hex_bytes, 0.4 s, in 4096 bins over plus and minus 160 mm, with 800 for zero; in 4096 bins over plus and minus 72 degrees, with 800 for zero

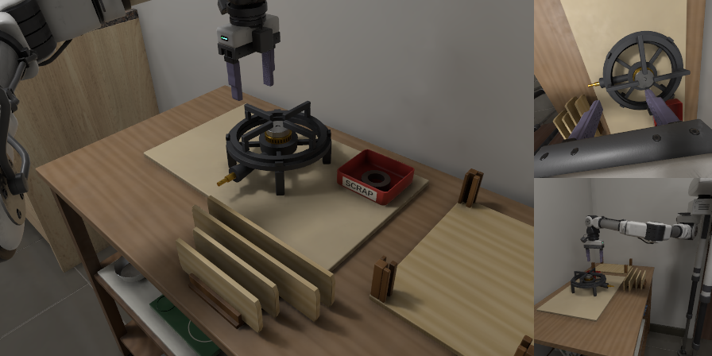R -44 351 780, 0 100 0, 71 0 71, 72. Base. Camera 1329, -3 59 81, 100 5 0

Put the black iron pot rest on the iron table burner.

73C63C6EA800800800000800800800
